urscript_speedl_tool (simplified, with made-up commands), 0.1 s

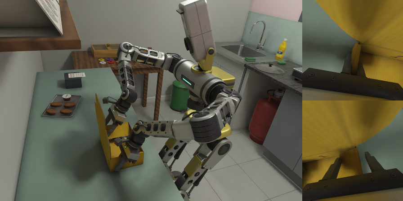R -174 680 878, -51 84 -20, -38 0 93, 70. L -94 722 678, -48 86 -19, -38 -1 93, 9. Base. Camera 742, 4 49 87, 100 -7 0

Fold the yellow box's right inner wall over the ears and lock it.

right: speedl(in_tool([-0.035, 0.040, 0.058, 0.00, 0.00, 0.00]), a=5)
right: rq_move(94)
left: speedl(in_tool([0.000, 0.000, 0.000, 0.00, 0.00, 0.00]), a=5)
left: rq_move(255)
set_base([0.000, 0.000, 0.00])
